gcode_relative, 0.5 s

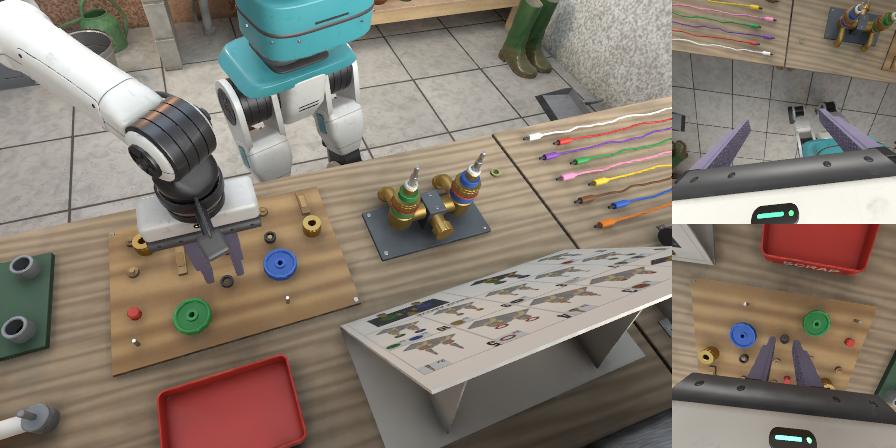R 473 -417 903, 0 0 -100, -28 -96 0, 32. L 341 228 1179, 0 0 -100, 0 -100 0, 128. Base. Camera 771 -459 1429, -43 36 -83, 57 82 6

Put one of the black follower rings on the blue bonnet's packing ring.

T1 G91 G1 X-0.8 Y-2.2 Z-13.7
